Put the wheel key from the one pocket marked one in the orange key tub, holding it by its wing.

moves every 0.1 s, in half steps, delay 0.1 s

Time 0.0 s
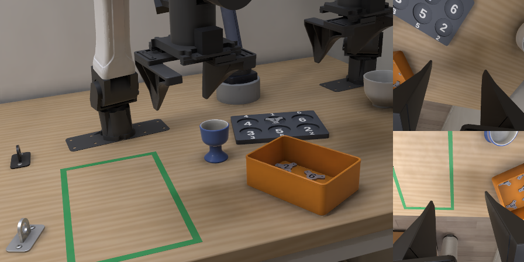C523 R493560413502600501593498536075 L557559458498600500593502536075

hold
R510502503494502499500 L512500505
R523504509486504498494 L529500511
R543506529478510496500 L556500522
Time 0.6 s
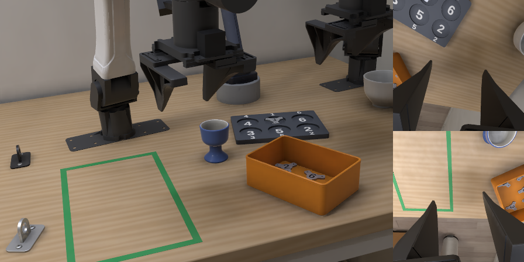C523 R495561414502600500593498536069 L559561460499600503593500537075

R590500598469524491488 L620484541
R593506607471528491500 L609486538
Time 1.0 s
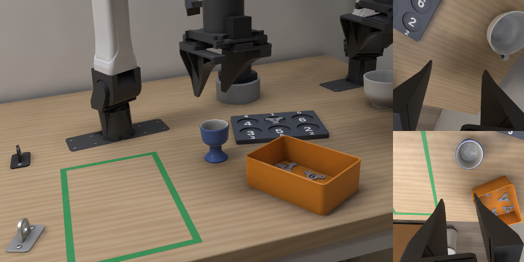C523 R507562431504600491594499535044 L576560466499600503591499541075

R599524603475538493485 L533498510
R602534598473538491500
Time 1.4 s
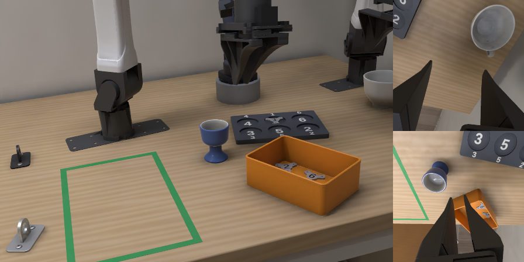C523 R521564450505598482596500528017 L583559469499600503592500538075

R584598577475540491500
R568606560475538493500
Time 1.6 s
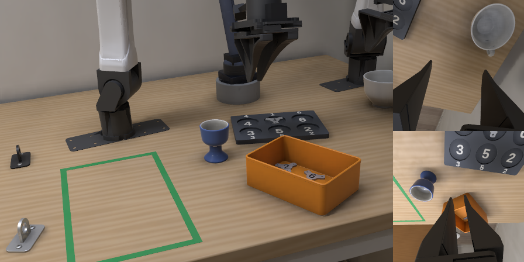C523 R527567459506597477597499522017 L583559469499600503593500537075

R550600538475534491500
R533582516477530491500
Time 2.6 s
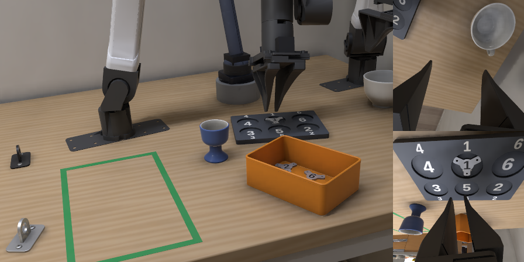C523 R534585468501593464600500503017 L583559469499600503593500537075

R530508535515518471500
R534512542517520470500
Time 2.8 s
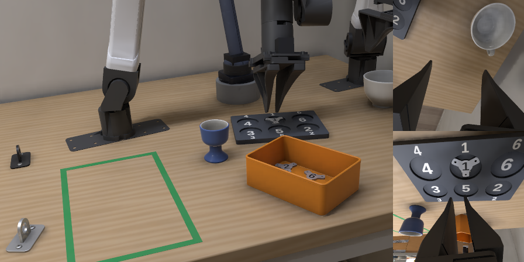C523 R535585468502593464600498501017 L583559469499600503593500537075

R530522539515520475500
R523532533512516485500
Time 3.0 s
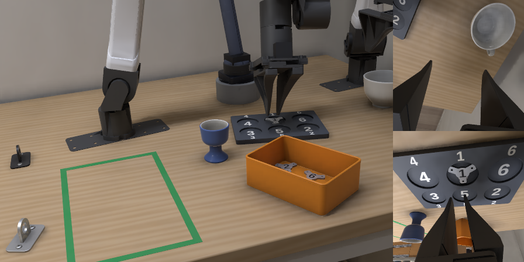C523 R536587470504594466600495497017 L583559469499600503593500537075

R516530524509512491500
R508528517506508497500
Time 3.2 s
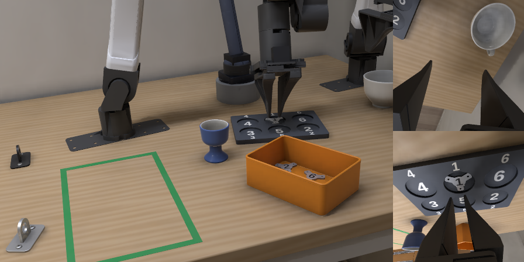C523 R537589472506595468599491493017 L583559469499600503593500537075

R502524514
hold
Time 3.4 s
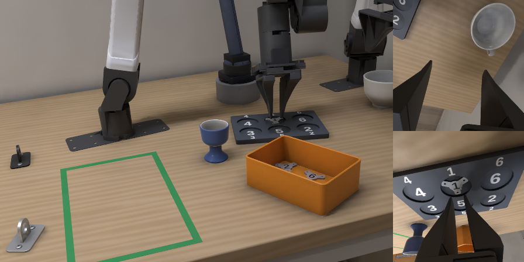C523 R538589473507595469599489491017 L583559469499600503593500537075

hold
hold
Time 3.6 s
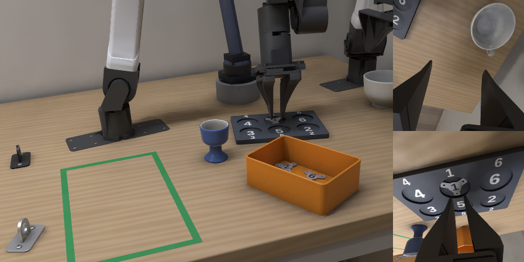C523 R538590473507595469599489490017 L583559469499600503593500537075

R501524512504500500500
R503528512506500499500
R500530514
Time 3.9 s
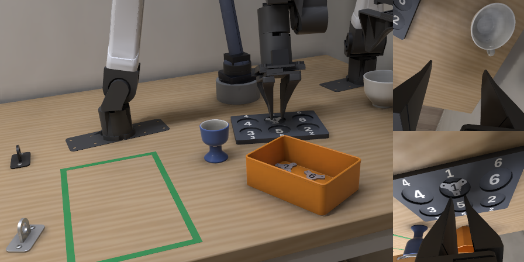C523 R538590473508595469599489490017 L583559469499600503593500537075

R498530514
R498528514
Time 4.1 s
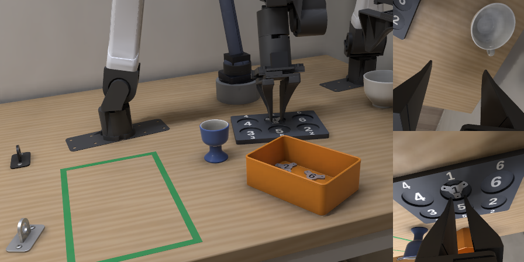C523 R538591473508595469599489490017 L583559469499600503593500537075

hold
hold
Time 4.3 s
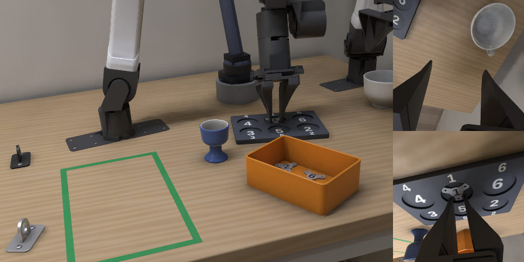C523 R537592473508595469599488490017 L583559469499600503593500537075

R499522512504500500483
hold
hold
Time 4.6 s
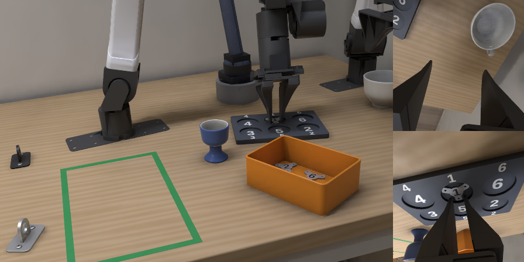C523 R537592473508595469599488490017 L583559469499600503593500537075

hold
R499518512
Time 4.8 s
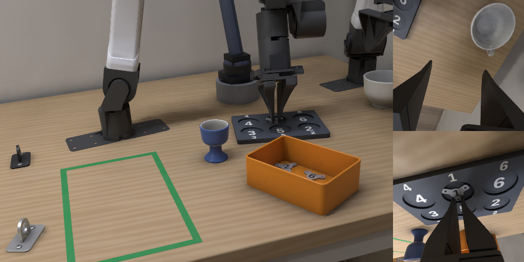C523 R537592473508595469599488490009 L583559469499600503593500537075

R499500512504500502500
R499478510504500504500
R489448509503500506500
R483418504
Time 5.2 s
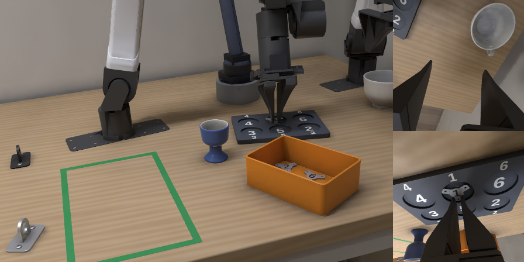C523 R537591473508595469599489490009 L583559469499600503593500537075

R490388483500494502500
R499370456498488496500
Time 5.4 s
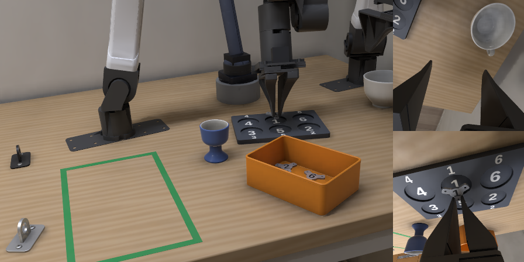C523 R538587473506595469599490490009 L583559469499600503593500537075

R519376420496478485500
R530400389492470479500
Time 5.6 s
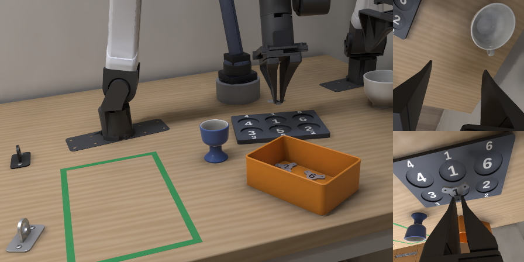C523 R539579470509595469599488492010 L583559469499600503593500537075

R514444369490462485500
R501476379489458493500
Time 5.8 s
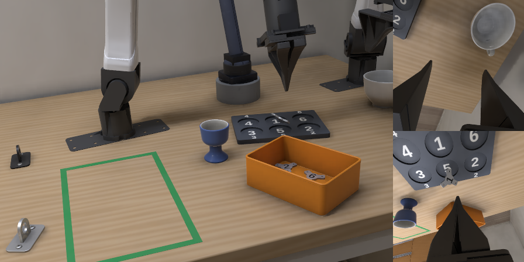C523 R541572461514593467598483495000 L583559469499600503593500537075

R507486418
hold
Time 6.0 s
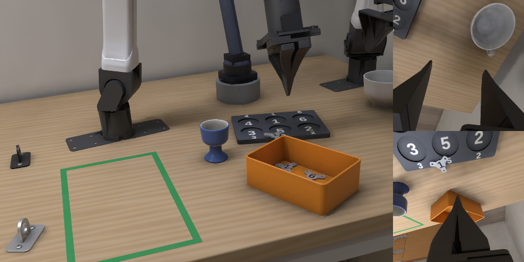C523 R540571451516592465599484501000 L583559469499600503593500537075

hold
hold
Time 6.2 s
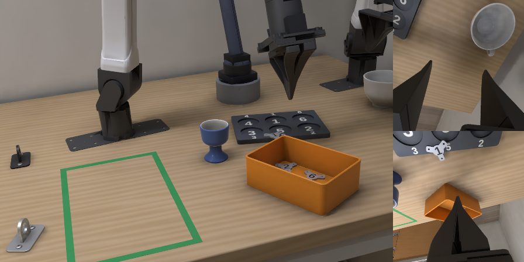C523 R540571447518592465598484508000 L583559469499600503593500537075

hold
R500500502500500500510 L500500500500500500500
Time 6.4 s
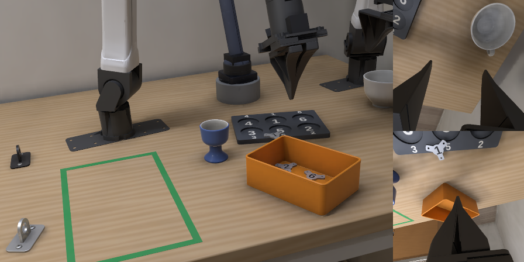C523 R540571447519592465598484510000 L583559469499600503593500537075

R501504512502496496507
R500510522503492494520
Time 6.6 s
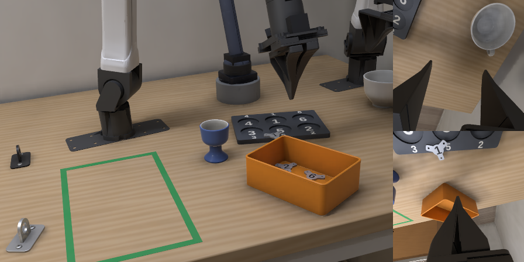C523 R540571447519592465598484511008 L583559469499600503593500537075

R491528531505490492500
R480544538507490493500
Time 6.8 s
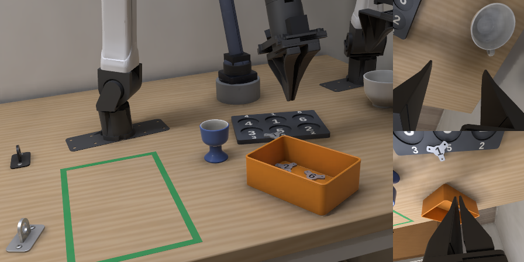C523 R540572448518592465598485511016 L583560469499600503593500537075

R480556540508488497500
R484566533508488499500
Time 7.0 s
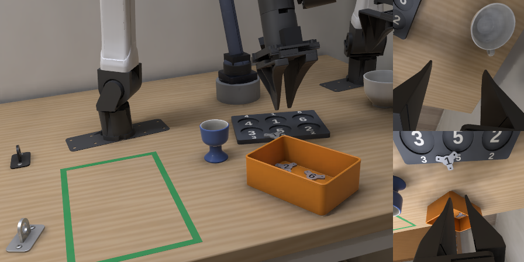C523 R536577450517593467598486512020 L583560469499600503593500537075

R493566525506488499500
R500562518506492499500
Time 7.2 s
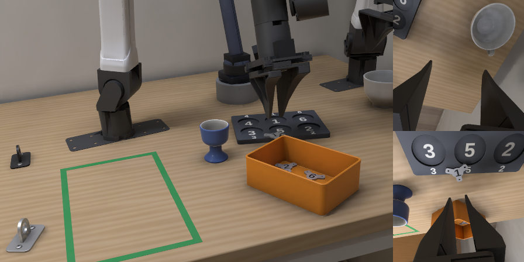C523 R534582452515594469598488513020 L583560469499600503593500537075

R502550514504494500500
R505538513504494500500
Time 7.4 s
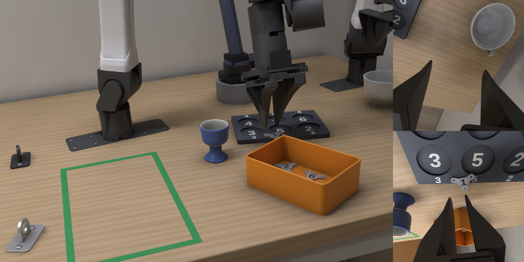C523 R532586453515594470598489514020 L583560469499600503593500537075

R505530513
hold
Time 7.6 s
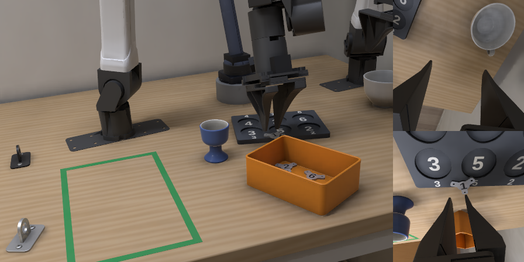C523 R533587453515594470598489514020 L583560469499600503593500537075

hold
hold
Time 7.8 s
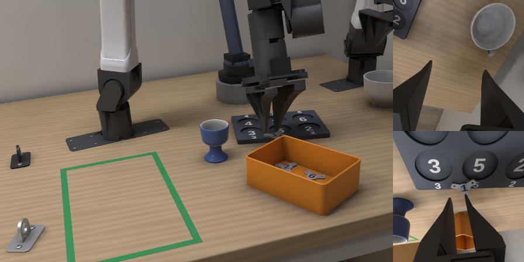C523 R532588453515594470598489514020 L583560469499600503593500537075

R512516499498496498500
R517518490492498497500
R518518486490498497500
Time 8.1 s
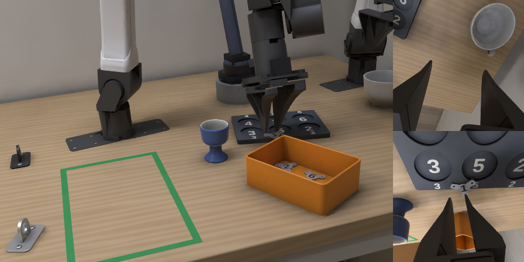C523 R533588453515594470598489514020 L583560469499600503593500537075

R515520488490498499500
hold
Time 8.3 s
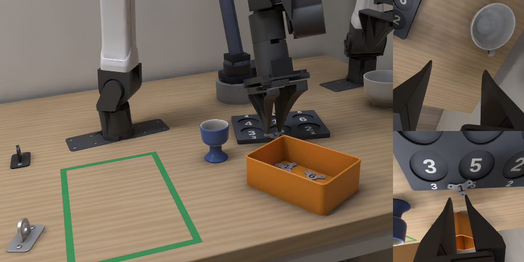C523 R534588452516594469598488514020 L583560469499600503593500537075

R507516491
hold
